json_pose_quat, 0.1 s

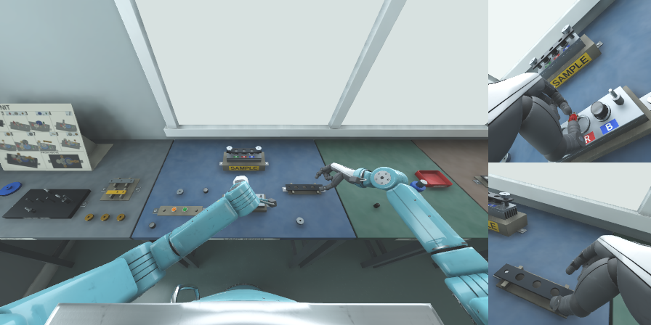R 505 -311 58, 0 51 -86, 100 0 0, 27, tips 15 18 124, 15 76 126, 7 44 74. L 442 6 54, 6 1 -100, -99 -15 -6, 6, tips 18 -31 107, 18 -61 108, 6 -44 67. Base. Head 0 48. Camera 118 0 607, 67 0 -74, 0 -100 0
{"right": {"position": [0.505, -0.311, 0.058], "rotation": [0.189, -0.683, -0.680, -0.188], "gripper": 0.027, "thumb": [0.015, 0.018, 0.124], "index": [0.015, 0.076, 0.126], "middle": [0.007, 0.044, 0.074]}, "left": {"position": [0.442, 0.006, 0.054], "rotation": [0.023, -0.756, 0.653, -0.020], "gripper": 0.006, "thumb": [0.018, -0.031, 0.107], "index": [0.018, -0.061, 0.108], "middle": [0.006, -0.044, 0.067]}, "base": [0.000, 0.000, 0.000], "head": [0.001, 0.837]}

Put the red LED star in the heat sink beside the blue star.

{"right": {"thumb": [0.015, 0.017, 0.124], "middle": [0.007, 0.044, 0.073]}, "left": {"position": [0.442, 0.006, 0.040], "rotation": [0.023, -0.756, 0.654, -0.020], "gripper": 0.003, "thumb": [0.018, -0.032, 0.106], "index": [0.019, -0.057, 0.107]}}
